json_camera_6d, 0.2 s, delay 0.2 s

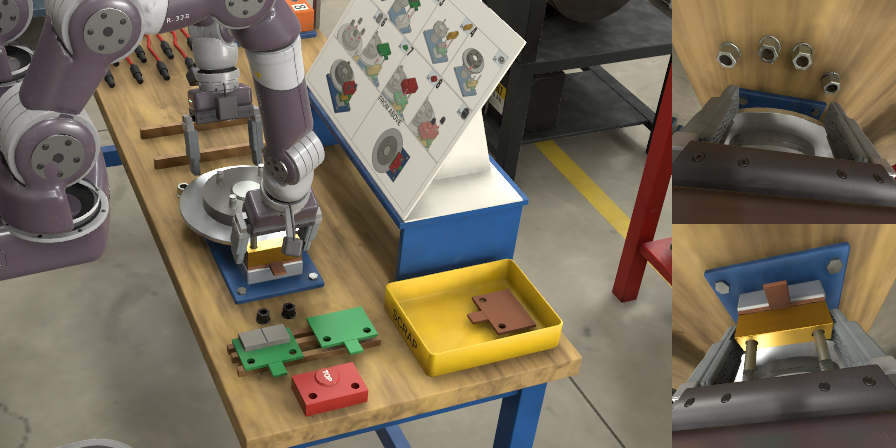R -96 32 1663, -18 55 81, -93 18 -33, 94. L -179 -101 1828, 7 95 30, 93 -17 32, 94. Base. Camera 1070, 6 -81 -59
{"right": {"position": [-0.096, 0.032, 1.663], "rotation": [0.330, 0.812, -0.482, -0.927, 0.181, -0.329], "gripper": 0.094}, "left": {"position": [-0.179, -0.101, 1.828], "rotation": [-0.356, -0.259, 0.898, 0.932, -0.166, 0.322], "gripper": 0.094}, "base": [0.000, 0.000, 0.000]}

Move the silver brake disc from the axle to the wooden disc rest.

{"right": {"position": [-0.101, 0.031, 1.675], "rotation": [0.330, 0.812, -0.482, -0.928, 0.183, -0.325], "gripper": 0.094}, "left": {"position": [-0.176, -0.089, 1.824], "rotation": [-0.355, -0.261, 0.898, 0.933, -0.166, 0.321], "gripper": 0.094}, "base": [0.000, 0.000, 0.000]}
